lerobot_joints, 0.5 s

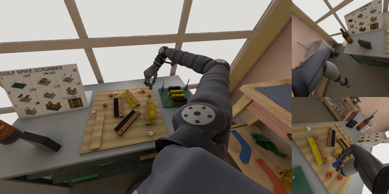R joints 67 89 -69 78 127 -83 -86, 416 -531 176, 1 0 -100, 31 95 0, 15, tips 15 30 124, 24 59 125, 6 61 125, -10 42 56, -22 42 51. L joints 4 118 36 118 111 -79 43, 401 303 462, 0 0 -100, -100 0 0, 96, tips 15 12 123, 21 -106 124, 4 -106 125, -13 -107 122, -28 -104 102. Torso joints 776. Base. Head -52 44. Camera 100 -65 603, 44 -57 -70, -79 -61 0
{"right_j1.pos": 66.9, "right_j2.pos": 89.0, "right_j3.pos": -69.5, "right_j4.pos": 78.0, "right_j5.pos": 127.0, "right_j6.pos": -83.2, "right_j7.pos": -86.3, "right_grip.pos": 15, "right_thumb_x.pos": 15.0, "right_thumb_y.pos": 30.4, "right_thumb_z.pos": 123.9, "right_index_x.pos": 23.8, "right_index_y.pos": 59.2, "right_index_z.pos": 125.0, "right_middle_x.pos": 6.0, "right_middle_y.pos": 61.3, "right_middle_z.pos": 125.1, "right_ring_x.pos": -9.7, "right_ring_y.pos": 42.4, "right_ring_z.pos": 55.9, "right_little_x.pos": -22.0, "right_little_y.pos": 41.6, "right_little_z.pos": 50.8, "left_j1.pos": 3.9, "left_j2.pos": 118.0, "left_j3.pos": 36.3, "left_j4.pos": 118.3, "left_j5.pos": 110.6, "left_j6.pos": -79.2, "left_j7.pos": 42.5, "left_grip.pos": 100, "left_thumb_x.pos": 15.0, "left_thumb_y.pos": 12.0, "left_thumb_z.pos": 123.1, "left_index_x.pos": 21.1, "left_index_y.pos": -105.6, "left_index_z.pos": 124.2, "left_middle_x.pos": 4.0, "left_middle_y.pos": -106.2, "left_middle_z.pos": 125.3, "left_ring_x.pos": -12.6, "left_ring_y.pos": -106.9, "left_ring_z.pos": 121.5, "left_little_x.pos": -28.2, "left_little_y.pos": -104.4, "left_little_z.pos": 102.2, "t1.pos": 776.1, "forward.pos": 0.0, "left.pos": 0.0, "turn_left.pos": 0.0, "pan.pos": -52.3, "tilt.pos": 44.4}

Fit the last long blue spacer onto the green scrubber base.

{"right_j1.pos": 65.3, "right_j2.pos": 96.8, "right_j3.pos": -68.3, "right_j4.pos": 76.9, "right_j5.pos": 126.3, "right_j6.pos": -105.6, "right_j7.pos": -115.5, "right_grip.pos": 0, "right_thumb_x.pos": 15.9, "right_thumb_y.pos": 42.2, "right_thumb_z.pos": 120.4, "right_index_x.pos": 22.7, "right_index_y.pos": 53.6, "right_index_z.pos": 123.2, "right_middle_x.pos": 5.8, "right_middle_y.pos": 54.5, "right_middle_z.pos": 122.5, "right_ring_x.pos": -9.9, "right_ring_y.pos": 42.2, "right_ring_z.pos": 56.1, "right_little_x.pos": -21.6, "right_little_y.pos": 41.1, "right_little_z.pos": 51.5, "left_j1.pos": 3.8, "left_j2.pos": 118.0, "left_j3.pos": 36.3, "left_j4.pos": 118.2, "left_j5.pos": 110.5, "left_j6.pos": -79.1, "left_j7.pos": 42.5, "left_grip.pos": 100, "left_thumb_x.pos": 15.0, "left_thumb_y.pos": 11.9, "left_thumb_z.pos": 123.1, "left_index_x.pos": 21.1, "left_index_y.pos": -105.6, "left_index_z.pos": 124.2, "left_middle_x.pos": 4.0, "left_middle_y.pos": -106.2, "left_middle_z.pos": 125.3, "left_ring_x.pos": -12.6, "left_ring_y.pos": -106.9, "left_ring_z.pos": 121.5, "left_little_x.pos": -28.2, "left_little_y.pos": -104.3, "left_little_z.pos": 102.2, "t1.pos": 776.1, "forward.pos": 0.0, "left.pos": 0.0, "turn_left.pos": 0.0, "pan.pos": -52.3, "tilt.pos": 44.4}
